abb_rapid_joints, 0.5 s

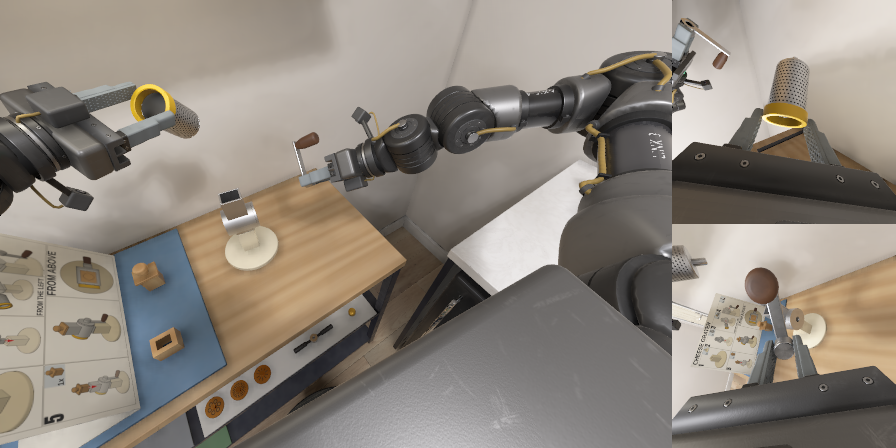R joints 101 62 -107 133 -22 -15 -44, 506 -168 276, 52 70 -50, 44 -72 -54, 25. L joints 106 45 -99 125 -7 -24 -98, 564 46 451, 59 -80 -10, 77 51 38, 58. Torso joints 739. Base. Camera 118 -33 629, 57 -28 -77, -45 -90 0
T_ROB_R: MoveAbsJ [101.2,62.4,-106.9,133.3,-22.0,-15.0,-43.7], vmax, fine, tool0;
T_ROB_R: g_MoveTo 25.1;
T_ROB_L: MoveAbsJ [106.1,45.3,-98.8,125.0,-7.4,-23.6,-97.8], vmax, fine, tool0;
T_ROB_L: g_MoveTo 57.8;
Set_torso [738.7];
Set_base [0.0,0.0,0.0];

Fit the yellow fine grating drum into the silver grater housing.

T_ROB_R: MoveAbsJ [83.6,60.1,-106.9,118.1,0.2,2.7,-77.6], vmax, fine, tool0;
T_ROB_R: g_MoveTo 0.3;
T_ROB_L: MoveAbsJ [102.9,48.0,-98.7,120.0,-10.5,-10.3,-72.9], vmax, fine, tool0;
T_ROB_L: g_MoveTo 47.9;
Set_base [0.2,0.0,0.0];
